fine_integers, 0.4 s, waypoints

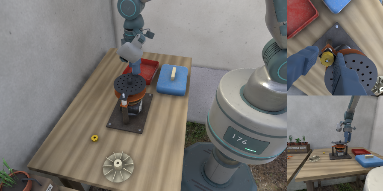R 203 -472 169, 2 5 -100, 65 76 5, 34. Base. Camera 711 -124 620, -61 -38 -69, -52 85 0
20312,-47188,16867,10899,29381,833,3405,0,0,0

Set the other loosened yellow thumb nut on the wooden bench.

20510,-47725,16871,15747,26945,763,3405,-5,-10,0
